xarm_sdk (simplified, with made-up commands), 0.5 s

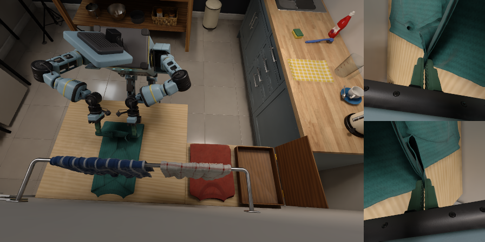R 606 -106 128, 67 0 -74, 74 0 67, 4. L 607 118 128, 67 1 -74, -74 0 -67, 5. Base. Camera 964 400 1131, -42 1 -91, -5 100 4
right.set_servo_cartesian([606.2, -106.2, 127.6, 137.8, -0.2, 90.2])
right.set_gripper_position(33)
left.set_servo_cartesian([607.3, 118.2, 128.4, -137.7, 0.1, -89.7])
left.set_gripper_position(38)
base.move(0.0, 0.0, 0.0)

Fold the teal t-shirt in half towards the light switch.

right.set_servo_cartesian([606.1, -106.2, 127.6, 137.8, -0.2, 90.2])
right.set_gripper_position(0)
left.set_servo_cartesian([607.2, 118.2, 128.5, -137.7, 0.1, -89.7])
left.set_gripper_position(47)
base.move(119.9, -0.1, -0.1)
